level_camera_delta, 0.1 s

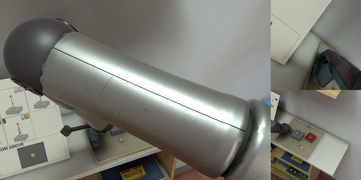R -139 626 554, 0 100 0, -38 0 93, 5, tips 18 31 106, 18 59 107, 7 44 73, -10 40 66, -21 39 59. Camera 630, 1 57 82, 100 -2 0

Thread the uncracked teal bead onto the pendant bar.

R506483505500499500495t500504499i500497499m500500497r500500497l500500497
